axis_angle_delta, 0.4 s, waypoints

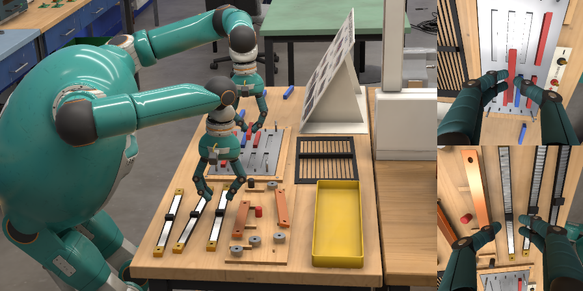R 417 -394 61, -7 1 -100, -100 6 7, 28, tips 0 -24 145, 12 22 147, -12 22 147. L 473 -33 77, 5 -5 -100, -100 5 -5, 7, tips 0 14 144, 12 -10 146, -12 -10 146. Base. Camera 575 -1830 779, -10 92 -39, 100 8 -6

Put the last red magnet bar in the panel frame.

right position: 0.0 0.0 0.0; rotation: 0.83 -0.56 -0.04 0.1; gripper: 2.9; thumb: 0.0 0.0 0.0; index: 0.0 0.0 0.0; middle: 0.0 0.0 0.0
left position: 0.4 -6.9 -2.4; rotation: -0.57 -0.19 -0.80 1.9; gripper: 0.0; thumb: 0.0 -1.6 -0.7; index: 0.0 1.2 -0.5; middle: 0.0 1.2 -0.5
base: 0.0 0.0 0.0
